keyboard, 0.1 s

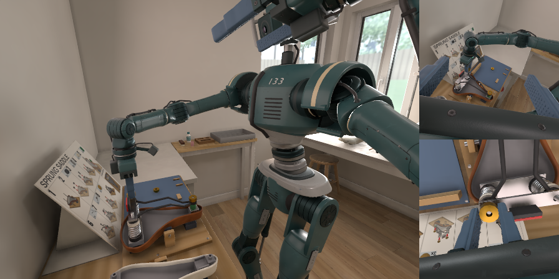R -260 330 560, 0 100 -1, 44 -1 -90, 26. L 60 -69 357, -67 32 67, 71 3 70, 110. Base. Camera 480, -1 28 96, 100 2 0

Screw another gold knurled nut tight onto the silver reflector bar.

R> e12 x11
